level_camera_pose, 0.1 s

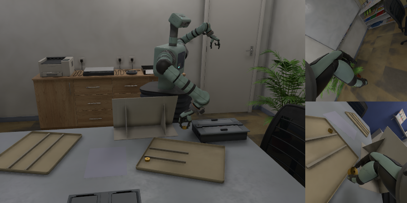R 189 616 1396, 0 100 -1, -98 1 18, 11, tips 13 23 104, 12 56 105, 6 38 53. L 555 253 2309, 0 100 0, -92 0 39, 34, tips 12 -7 105, 12 -72 105, 5 -37 62. Base. Camera 742, 0 31 95, 100 0 0
R547654599500600499402501518011t500500500i500500500m500500500 L639563827500600500408500539034t500500500i500500500m500500500 B500500500

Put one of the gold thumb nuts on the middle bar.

R558653611500600500406500535000t501515495i503484495m500500501 Lt500501500i500499500
